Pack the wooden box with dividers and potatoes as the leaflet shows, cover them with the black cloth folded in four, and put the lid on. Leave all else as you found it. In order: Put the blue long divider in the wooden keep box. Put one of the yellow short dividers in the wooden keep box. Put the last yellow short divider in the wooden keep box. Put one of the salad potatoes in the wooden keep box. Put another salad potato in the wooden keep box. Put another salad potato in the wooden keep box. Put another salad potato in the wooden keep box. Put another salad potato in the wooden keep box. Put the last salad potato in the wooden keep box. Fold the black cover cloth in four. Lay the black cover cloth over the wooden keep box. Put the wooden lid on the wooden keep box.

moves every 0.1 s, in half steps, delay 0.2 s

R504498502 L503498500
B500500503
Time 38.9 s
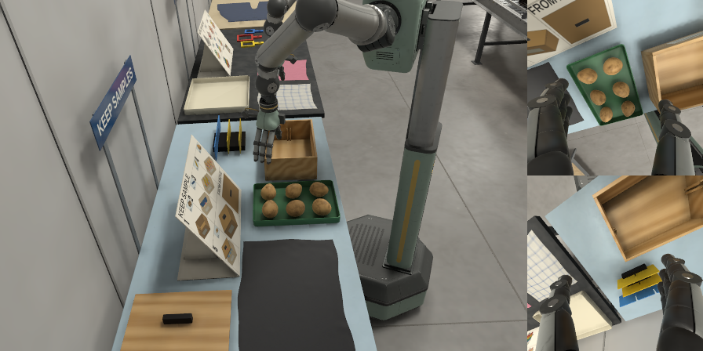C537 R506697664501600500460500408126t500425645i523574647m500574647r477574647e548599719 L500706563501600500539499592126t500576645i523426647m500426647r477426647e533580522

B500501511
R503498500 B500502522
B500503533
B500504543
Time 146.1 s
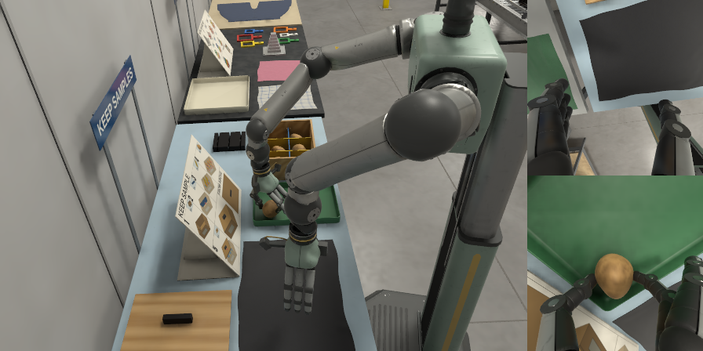C537 R497753539512599493585486449048t500466644i523596635m500532646r477596634e539638579 L518706419501600500522499598126t500576645i523426647m500426647r477426647e558580384

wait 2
Ri500498501r500497501
R503498503
R504498505i500498501r500496502
Ri500497502r500494503
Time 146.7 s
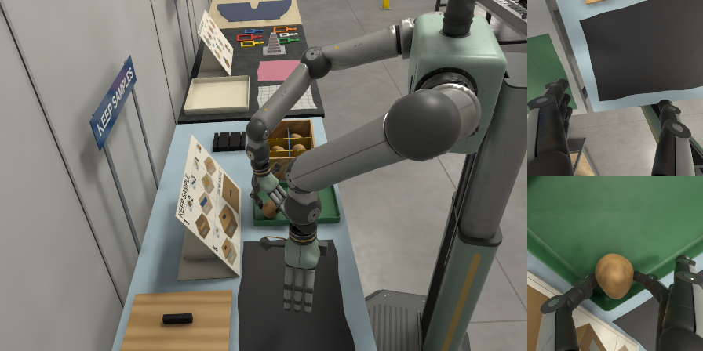C537 R497753539512599493585486449048t500466644i523588641m500532646r477587641e539638579 L518706419501600500522499598126t500576645i523426647m500426647r477426647e558580384

Ri500496502r500493503
hold
Rr500496502
R504486502i500498501
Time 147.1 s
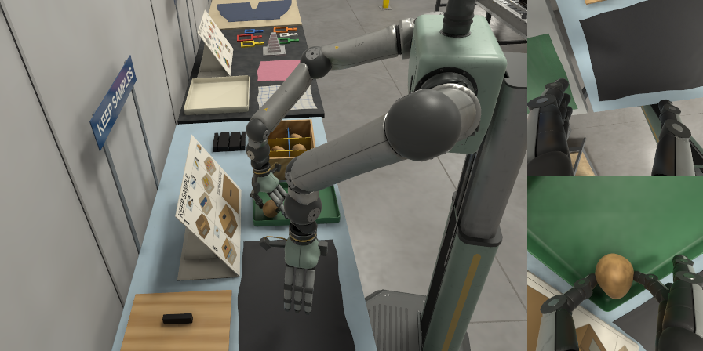C537 R497753539512599493585486449048t500466644i523585642m500532646r477582643e539638579 L518706419501600500522499598126t500576645i523426647m500426647r477426647e558580384

R504466502i500497501
R503440503
R503418503
R504412523500502500500i500497501
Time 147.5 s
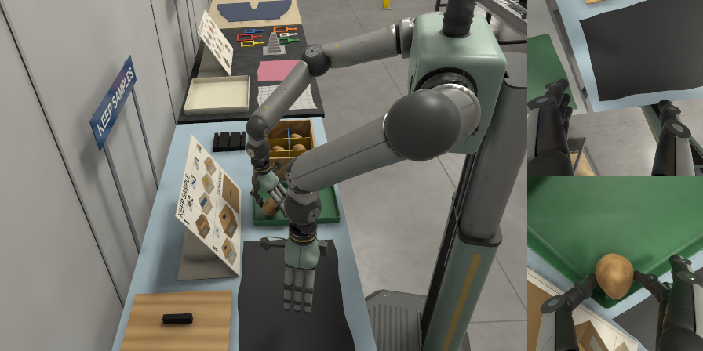C537 R497750539512599493585487449048t500466644i523582644m500532646r477578645e539636581 L518706419501600500522499598126t500576645i523426647m500426647r477426647e558580384

R510424552e506448556
R512444579499504498500e515454566
R513458595499506498500
R514466602500506500500
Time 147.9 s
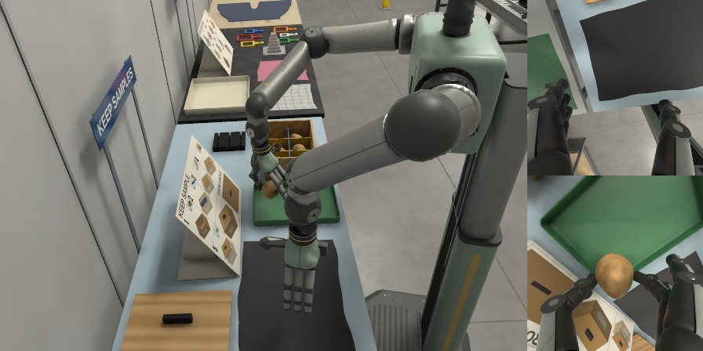C537 R497733545511599494585487449048t500466644i523578645m500532646r477578645e539624592 L518706419501600501522499598126t500576645i523426647m500426647r477426647e558580384

R515470600500506500500
R514470602501506502500
R514470599501504502500
R515472603502504499500
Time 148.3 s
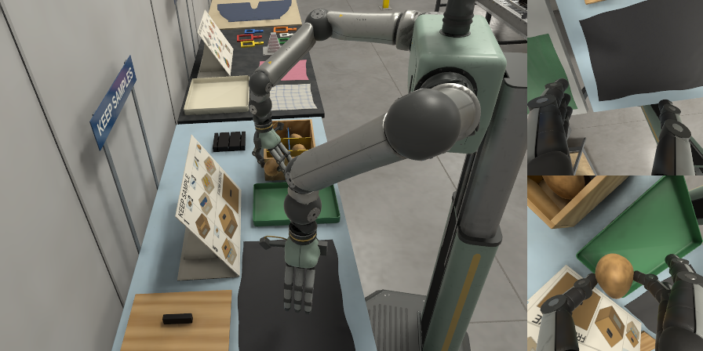C537 R500725569511599493582487444048t500466644i523578645m500532646r477578645e548616612 L518706419501600500522499598126t500576645i523426647m500426647r477426647e558580384

R514478602502506499500
R513484605500506500500e534480542
R513490605500506500500
R515496603501506502500
